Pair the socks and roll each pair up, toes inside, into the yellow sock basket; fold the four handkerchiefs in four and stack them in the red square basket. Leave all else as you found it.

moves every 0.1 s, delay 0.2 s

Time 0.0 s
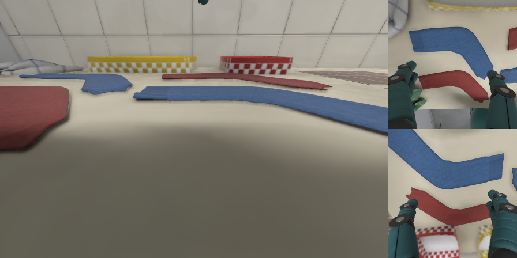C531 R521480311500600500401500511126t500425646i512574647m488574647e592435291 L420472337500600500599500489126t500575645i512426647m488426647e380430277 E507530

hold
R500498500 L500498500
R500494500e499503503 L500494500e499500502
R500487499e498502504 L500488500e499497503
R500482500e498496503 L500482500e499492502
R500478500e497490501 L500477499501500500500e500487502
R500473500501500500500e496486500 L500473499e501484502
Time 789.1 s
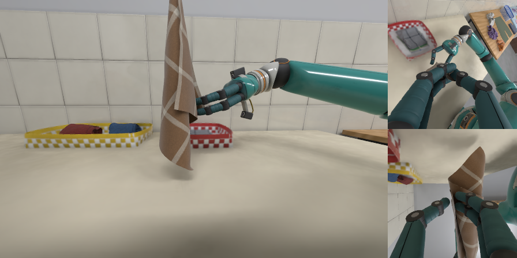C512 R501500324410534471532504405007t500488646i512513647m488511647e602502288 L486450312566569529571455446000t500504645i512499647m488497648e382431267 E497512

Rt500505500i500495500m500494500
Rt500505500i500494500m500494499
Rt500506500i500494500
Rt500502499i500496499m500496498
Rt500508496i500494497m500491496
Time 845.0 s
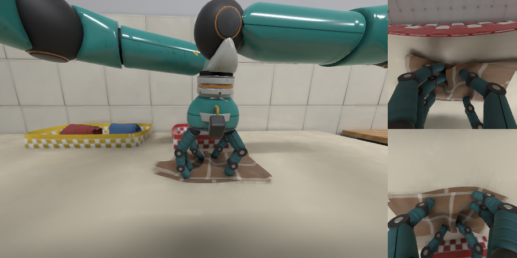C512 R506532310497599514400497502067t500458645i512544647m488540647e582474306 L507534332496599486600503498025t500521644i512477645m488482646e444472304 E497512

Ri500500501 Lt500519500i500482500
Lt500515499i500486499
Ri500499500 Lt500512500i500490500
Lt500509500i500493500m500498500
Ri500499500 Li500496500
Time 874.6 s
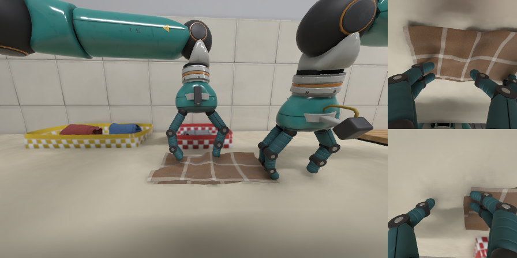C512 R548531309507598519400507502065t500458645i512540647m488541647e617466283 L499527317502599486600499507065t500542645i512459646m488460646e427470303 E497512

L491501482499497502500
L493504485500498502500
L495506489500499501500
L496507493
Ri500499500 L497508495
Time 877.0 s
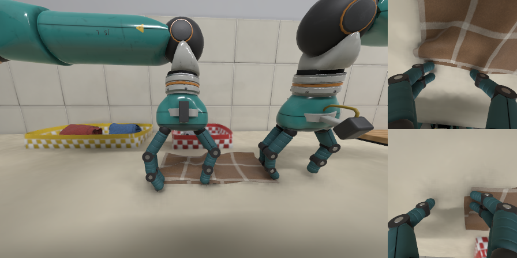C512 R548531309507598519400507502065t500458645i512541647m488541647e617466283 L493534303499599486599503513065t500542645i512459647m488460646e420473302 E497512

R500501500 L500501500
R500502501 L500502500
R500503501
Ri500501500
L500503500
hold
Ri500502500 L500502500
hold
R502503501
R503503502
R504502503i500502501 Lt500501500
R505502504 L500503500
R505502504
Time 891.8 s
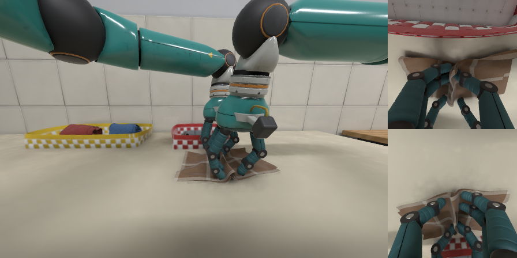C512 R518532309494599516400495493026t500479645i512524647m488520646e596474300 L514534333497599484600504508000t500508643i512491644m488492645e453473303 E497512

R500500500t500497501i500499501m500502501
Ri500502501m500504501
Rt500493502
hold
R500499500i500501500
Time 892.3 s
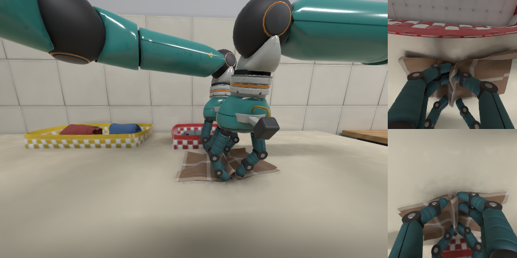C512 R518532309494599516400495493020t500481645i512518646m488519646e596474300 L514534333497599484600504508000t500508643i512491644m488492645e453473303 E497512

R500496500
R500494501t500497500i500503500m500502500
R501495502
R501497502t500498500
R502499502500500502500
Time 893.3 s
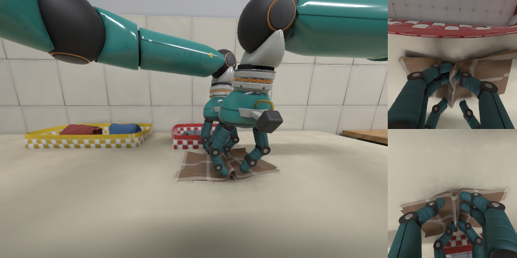C512 R519530310492598516400493493028t500477646i512522647m488522647e598473299 L514534333497599484600504508000t500508643i512491644m488492645e453473303 E497512

hold
hold
R500501500
R500502500
R500503500
R500504501
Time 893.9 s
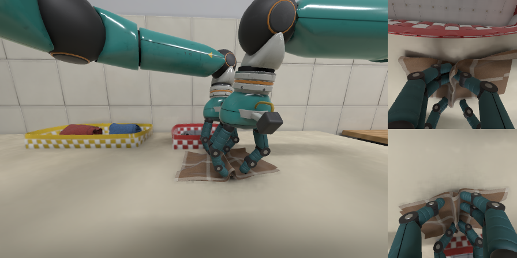C512 R519531310492598515401493493028t500477646i512522647m488522647e598474298 L514534333497599484600504508000t500508643i512491644m488492645e453473303 E497512

R500504501
R501504501
R501504500
R500500500 L500500500
hold
Lm500506498
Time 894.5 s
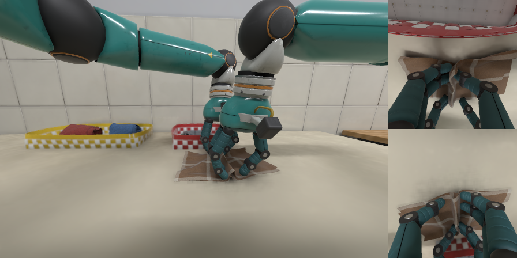C512 R519532310492598515401493493027t500478645i512522647m488522647e598475298 L514534333497599484600504508000t500508643i512491644m488492645e453473303 E497512

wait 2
Li500506498
hold
R500502500
R500503501
R500504501
hold
R500503500500500500500t500499501 L500501501
hold
Rt500498501
Rt500501500i500498500m500498500
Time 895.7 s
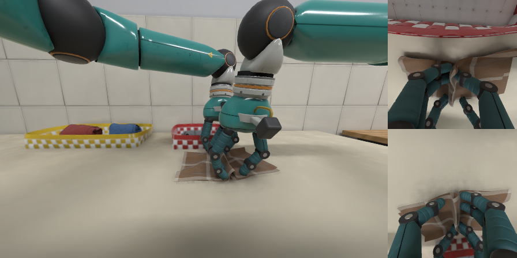C512 R519532310492598515400493493027t500478645i512522647m488522647e598475298 L514534333497599484600504508000t500508643i512492644m488492645e453473303 E497512

R499503500t500506498i500494498m500494498
R498503499t500511496i500491497m500491497
R497503499t500512496i500491497m500491497
R497502499500500500500t500509497i500493498m500493498 L500501500
R498502499t500502500i500498500m500498500
R498502499t500497503i500501502m500501502
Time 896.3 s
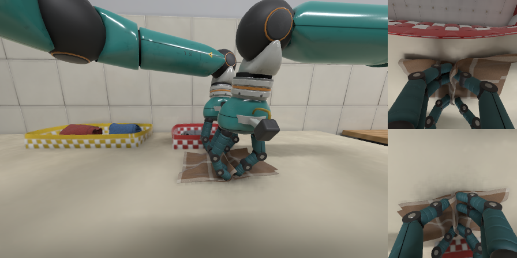C512 R518533310492598515400493493008t500488642i512514644m488513644e598475299 L514534333497599484600504508000t500508643i512492644m488492645e453473303 E497512

R498503498t500497503
Rt500500501i500500502m500499501
R498504498t500503500i500498501m500496499
R498504498t500505499i500497500m500494498
R498503498t500506498i500497500m500494498
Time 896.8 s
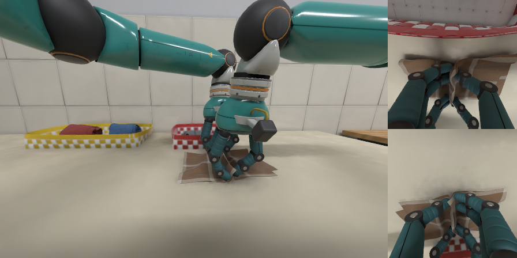C512 R517533309492598516400493493006t500489643i512510644m488512645e596476299 L514534333497599484600504508000t500508643i512492644m488492645e453473303 E497512

R498503498500500499500t500507497i500496499m500494498
hold
hold
Ri500497500
hold
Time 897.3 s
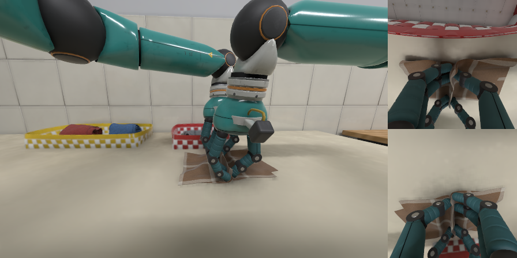C512 R516533309493598516400494493000t500491643i512507643m488508644e595476300 L514534333497599484600504508000t500508643i512492644m488492645e453473303 E497512

hold
R500499500m500495499
Rt500507498
R500498500t500503499i500499500m500499500
R500498500t500496501i500505501m500505501
R500497500t500486502i500513502m500514502
R500497500t500485503i500514503m500514502
R500495500t500489502i500510502m500510501
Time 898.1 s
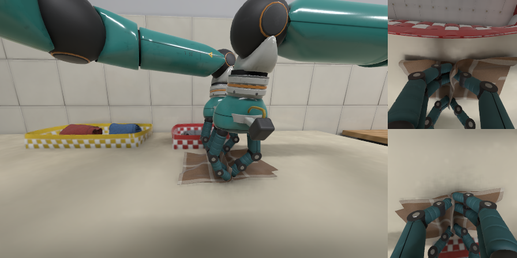C512 R516532309493599516400494493000t500491643i512509644m488509645e595475300 L514534333497599484600504508000t500508643i512492644m488492645e453473303 E497512

R500493500
R501489500t500499500
R501485501
R503484502
R506486502
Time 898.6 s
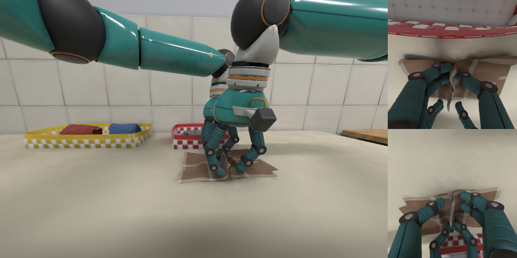C512 R516529308493599516400494493028t500477646i512522647m488522647e595473300 L514534333497599484600504508000t500508643i512492644m488492645e453473303 E497512

R510490503499500502500
R515494505499500504500
R519497507500500504500
R520499508500500504500
R521500508500500504500
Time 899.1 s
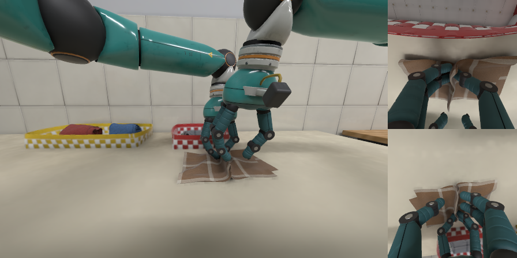C512 R521522310490598515401491493028t500477646i512522647m488522647e601470297 L514534333497599484600504508000t500508643i512492644m488492645e453473303 E497512

R522501508500500504500
R522504508
R522506509
R520508508
R518509506
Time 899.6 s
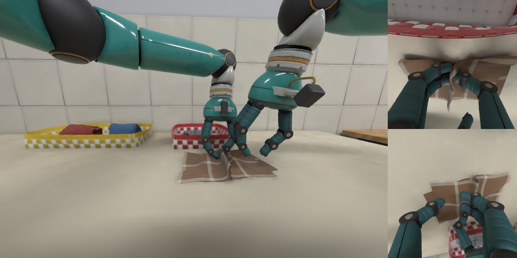C512 R532522314484597515401485493028t500477646i512522647m488522647e614468287 L514534333497599484600504508000t500508643i512492644m488492645e453473303 E497512

R513509505
R508509504
R504510503
R502509501
R501505500
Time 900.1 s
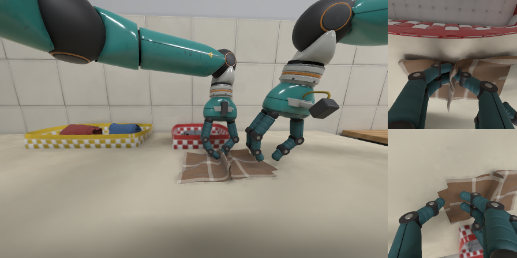C512 R540527317484597515401484493028t500477646i512522647m488522647e619468281 L514534333497599484600504508000t500508643i512492644m488492645e453473303 E497512

hold
hold
hold
R499502501
R497504502
R497505501
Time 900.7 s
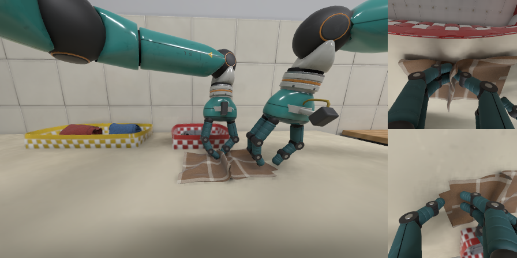C512 R540529318484597515401485493028t500477646i512522647m488522647e619469281 L514534333497599484600504508000t500508643i512492644m488492645e453473303 E497512

R499504501
R500503500
R500504500
R500504500
R500500500 L500500500
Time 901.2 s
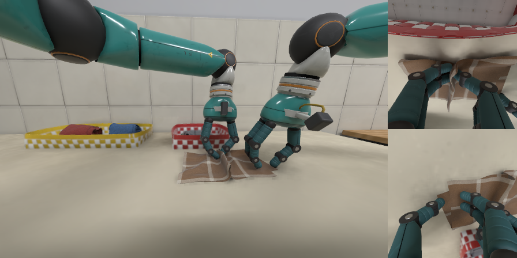C512 R539531318484597515401485493028t500477646i512522647m488522647e618471282 L514534333497599484600504508000t500508643i512492644m488492645e453473303 E497512

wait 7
R501501500t500499500
R500502500
R500502500
R499502499499500500500
R498502497
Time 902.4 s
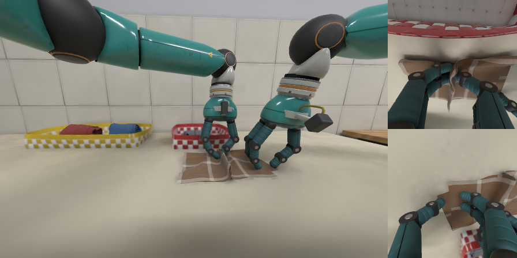C512 R540532318484597516401485493028t500477645i512522647m488522647e618471282 L514534333497599484600504508000t500508643i512492644m488492645e453473303 E497512

R497502495
R497502494t500499501
R497502494
R497502494
R496503494
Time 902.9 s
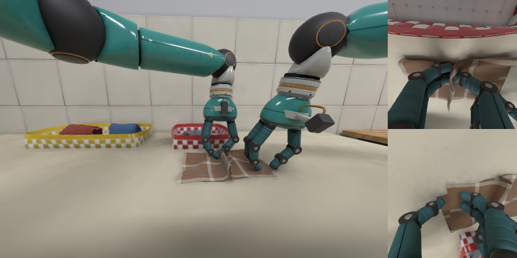C512 R539532316484598515401485493028t500477645i512522647m488522647e618471282 L514534333497599484600504508000t500508643i512492644m488492645e453473303 E497512

R496502495
R497502495t500498501
R497502496
R497502496
R497503495
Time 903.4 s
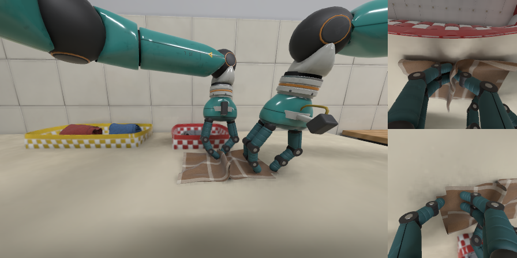C512 R537531314484598515401485493028t500477646i512522647m488522647e618471283 L514534333497599484600504508000t500508643i512492644m488492645e453473303 E497512

R497502495
R496502495
hold
Rt500500501
Rt500501500
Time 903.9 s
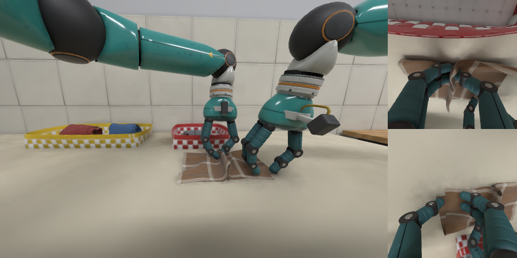C512 R536531312484598515401485493029t500476646i512522647m488522647e617472283 L514534333497599484600504508000t500508643i512492644m488492645e453473303 E497512

hold
R499503499m500499500
R499503499500500500500
R499503499500500498500
R498503499500500496500
R498502499500500495500
R498502499500500495500
R498502500500500495500
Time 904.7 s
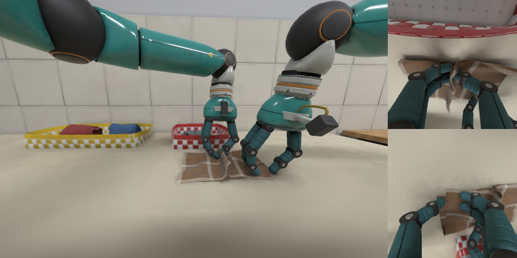C512 R535532312488598515401488493027t500477646i512522647m488521647e615472285 L514534333497599484600504508000t500508643i512492644m488492645e453473303 E497512

hold
R499502500500500499500t500502500i500498500m500499500
hold
R499502499i500498500
Rt500504499i500497499m500498499
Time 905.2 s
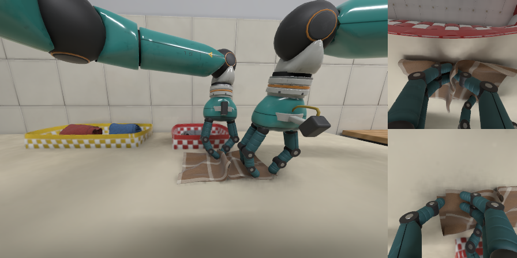C512 R535532312494599515400495493027t500477646i512521647m488521647e612473288 L514534333497599484600504508000t500508643i512492644m488492645e453473303 E497512

R499502498t500508497i500493498m500494498
R498502498t500513495i500490497m500490497
R498501498t500511496
R499501499t500508497i500493498m500493498
R499501499i500495499m500495499
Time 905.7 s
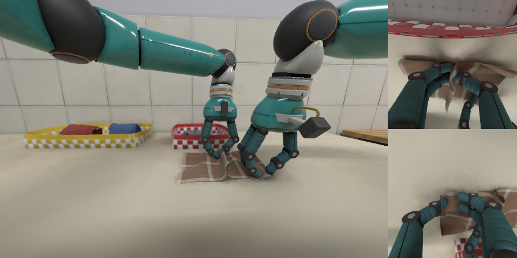C512 R534533311494599515400495493013t500486643i512515645m488516645e611474289 L514534333497599484600504508000t500508643i512492644m488492645e453473303 E497512

R499502499t500503500m500496500
R499502499t500503500i500497500m500497500
R499502499
Rt500502500m500498500
Rt500499501i500501501m500500501
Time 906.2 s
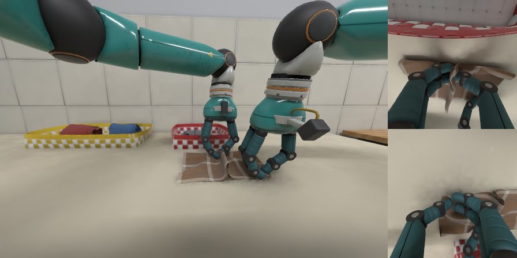C512 R534533310494599515400495493000t500493641i512508643m488509644e611474289 L514534333497599484600504508000t500508643i512492644m488492645e453473303 E497512

Rt500498502i500502502m500501501
Rt500497502i500503502m500502501
Rt500497502
Rt500496502i500504503m500502501
hold
R500500500
R500499500t500495502i500506503m500502501
Rt500493502i500509502m500506501
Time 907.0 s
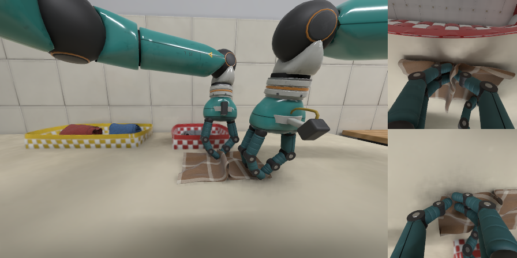C512 R534533310494599515400495493001t500491644i512507644m488511646e611474289 L514534333497599484600504508000t500508643i512492644m488492645e453473303 E497512

R500499500t500490501i500511501m500509500
R501499500t500493501i500509501m500506500
R501498500t500489500i500510500m500508500
R500498500t500494500i500506500
R500497500m500504500
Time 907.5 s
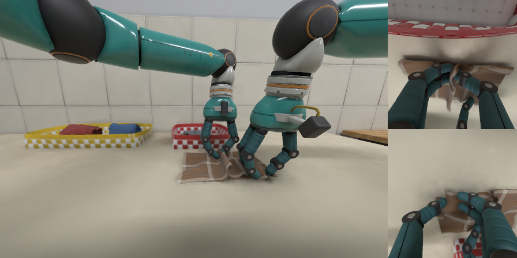C512 R534532310494599515400495493020t500481646i512518646m488518646e611474289 L514534333497599484600504508000t500508643i512492644m488492645e453473303 E497512

R500496500
R500494500
R499491501
R498486501
R496482500
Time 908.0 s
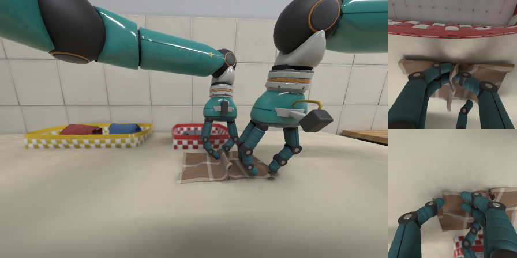C512 R534530310494599515400495493031t500475646i512523646m488523646e611473289 L514534333497599484600504508000t500508643i512492644m488492645e453473303 E497512

R494482500
R491485501
R486490501
R482493501500501500500
R479496500500502500500
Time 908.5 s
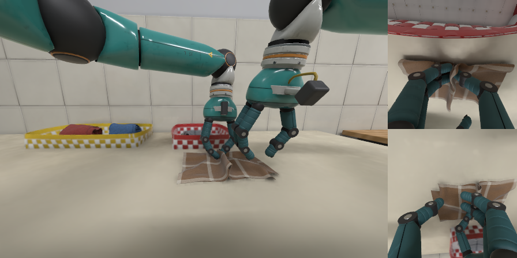C512 R530521310494599515400495493031t500475646i512523646m488523646e608469291 L514534333497599484600504508000t500508643i512492644m488492645e453473303 E497512

R477498501
R478500501500501499500
R481501501500501499500
R486504500
R491505500
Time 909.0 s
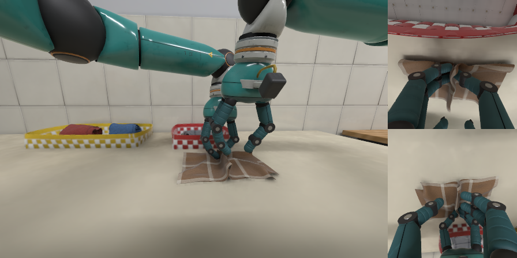C512 R519520311495599515400496495031t500475646i512523646m488523646e597470299 L514534333497599484600504508000t500508643i512492644m488492645e453473303 E497512

R496503500
R498501500
hold
hold
R500501500
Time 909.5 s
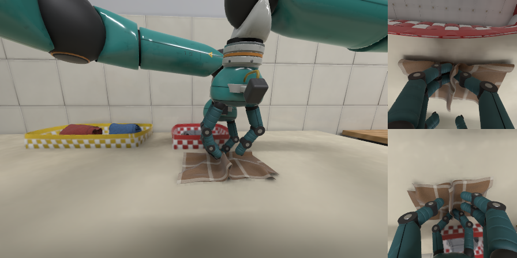C512 R516521311496599515400496496031t500475646i512523646m488523646e593472301 L514534333497599484600504508000t500508643i512492644m488492645e453473303 E497512

R501503500
R501505500t500501500
R500506500
R500506500
R500506500
R501506500500499500500
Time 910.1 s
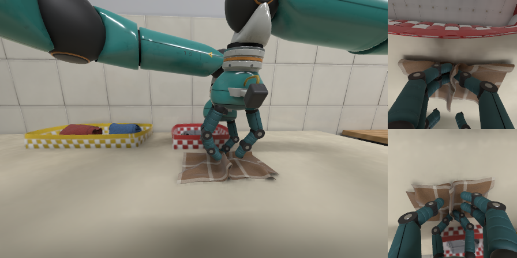C512 R516523311495599516400496496030t500476645i512523646m488523646e593473301 L514534333497599484600504508000t500508643i512492644m488492645e453473303 E497512

R500506500
R500506500
R500506499
R501506499
R500506500
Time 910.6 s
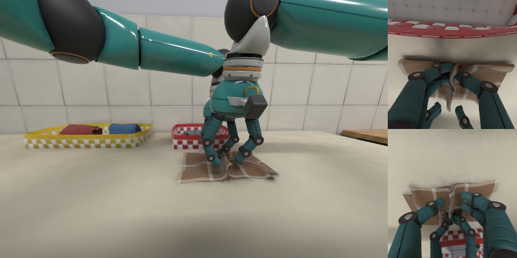C512 R516526311495599515400496495030t500476645i512523646m488523646e593475301 L514534333497599484600504508000t500508643i512492644m488492645e453473303 E497512

R500506501
R500506500500499500500
R500505500t500502500i500499500m500499500
R500505500t500506498i500496499m500496499
R500505500t500501500i500499500m500499500
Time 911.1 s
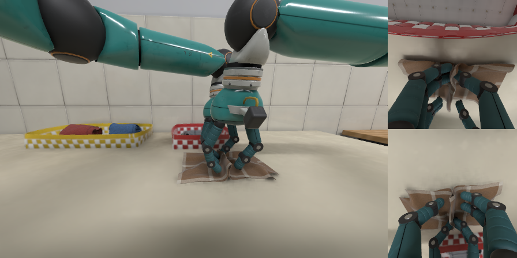C512 R516529311495599515400496494030t500476645i512523646m488523646e593476301 L514534333497599484600504508000t500508643i512492644m488492645e453473303 E497512

R500504500t500499500
Rt500497501
hold
hold
Rt500501500i500499500m500499500
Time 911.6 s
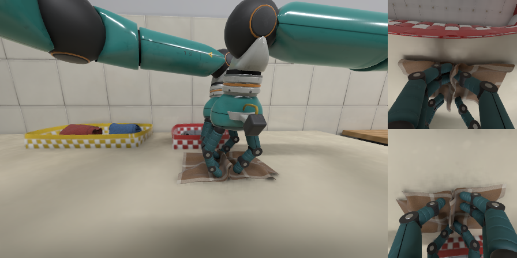C512 R516532311495599515400496494027t500477645i512522646m488522646e593478301 L514534333497599484600504508000t500508643i512492644m488492645e453473303 E497512

Rt500506498i500496499m500496499
Rt500502500i500499500m500499500
Rt500506498i500496499m500496499
Rt500500501i500500501m500499500
Rt500505499i500496499m500496499
Rt500498501i500501501m500501501
Rt500502500i500497500m500498500
Rt500499501i500499501m500499501
Rt500503499i500498499m500498499
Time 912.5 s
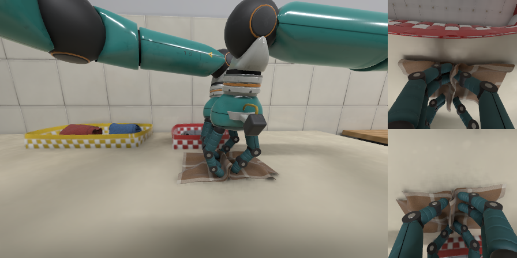C512 R516531311495599515400496494019t500482645i512518646m488518646e593478301 L514534333497599484600504508000t500508643i512492644m488492645e453473303 E497512

Rt500500501i500499500m500499500
Rt500503499i500497499m500498499
Rt500501501i500498501m500499501
Rt500502499i500499500m500499500
Rt500506498i500496499m500496499
Rt500501500i500499500m500499500
Rt500503499i500497499m500498499
Rt500500502i500498501m500498501
Rt500502500i500498500m500498500
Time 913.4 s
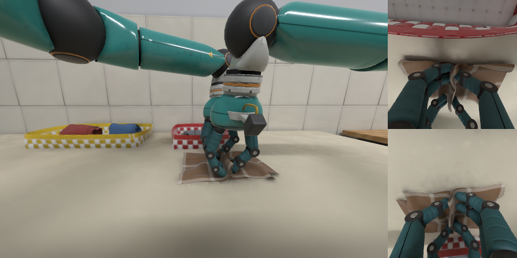C512 R516531311495599515400496494008t500488644i512513646m488513645e593478301 L514534333497599484600504508000t500508643i512492644m488492645e453473303 E497512

Rt500506498i500495499m500495499
Rt500511495i500491496m500491497
hold
Rt500508497
Ri500493498
hold
Rm500493497
Rt500509496i500492497
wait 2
R500499500t500507497i500494497m500494498
R500498500t500501499i500499499m500499499e502496500
R500497500t500489501i500509500m500509501e502495500
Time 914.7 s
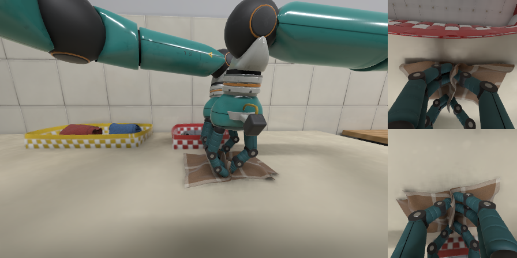C512 R516531311495599515400496494000t500492644i512509646m488509645e593478301 L514534333497599484600504508000t500508643i512492644m488492645e453473303 E497512

Rt500491502i500506501m500506501
R500499500t500483502i500514502m500514502
R500498500i500512501m500511501
R500498499501500498500i500509500
R501499499501500496500
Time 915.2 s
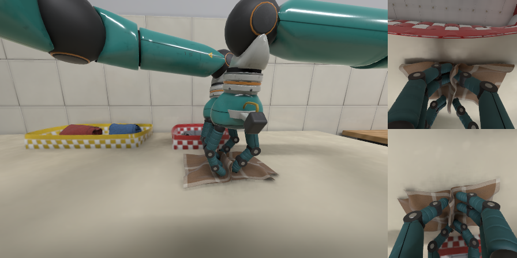C512 R516531311495599515400496494017t500482645i512516646m488516646e593477301 L514534333497599484600504508000t500508643i512492644m488492645e453473303 E497512

R501500498500500494500
R500501498500500494500
hold
hold
hold
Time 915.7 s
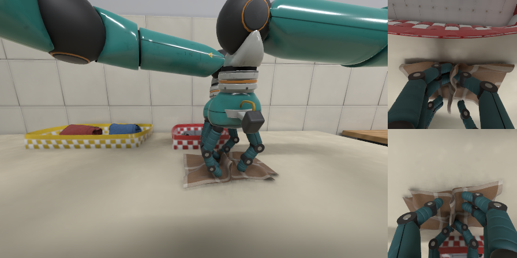C512 R517530310502599516400503494034t500474646i512525646m488525647e590476302 L514534333497599484600504508000t500508643i512492644m488492645e453473303 E497512

hold
R500502500
R500504500
R500504500
R500503500
R500504500
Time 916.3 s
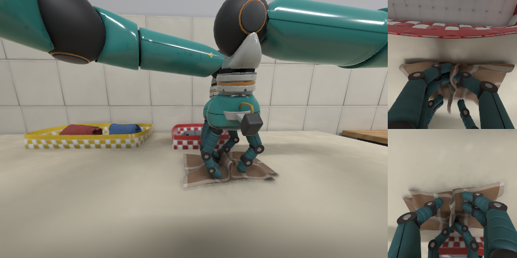C512 R517531310503599516400504494034t500474646i512525646m488525647e589476303 L514534333497599484600504508000t500508643i512492644m488492645e453473303 E497512

R500504500
R500500500
Ri500501501
R501500500
hold
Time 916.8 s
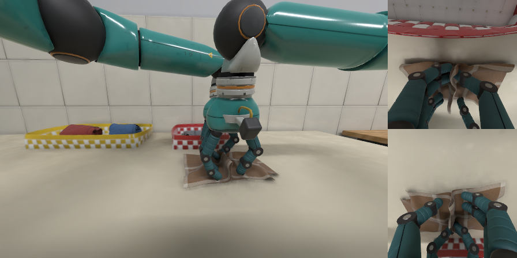C512 R519537315503599516400504494034t500474646i512524646m488525647e592481307 L517539337497599484600504508000t500508643i512492644m488492645e456478308 E497512

hold
hold
hold
R500501500
R500502500i500501501
R500503500
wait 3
R500503500
R498503500i500502501
R497503500
R496503500i500504501
R495502500
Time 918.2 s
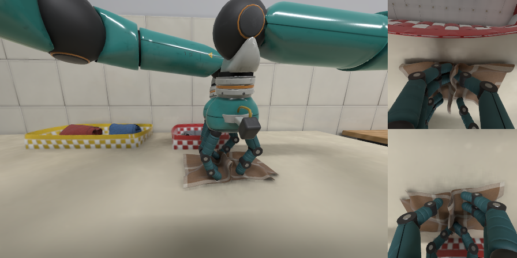C512 R516532310503599516400504494033t500474646i512523646m488525647e589477303 L514534333497599484600504508000t500508643i512492644m488492645e453473303 E497512

R495502500i500507502
R494503500
R494503500i500508502
R495503500
R495502500i500509503
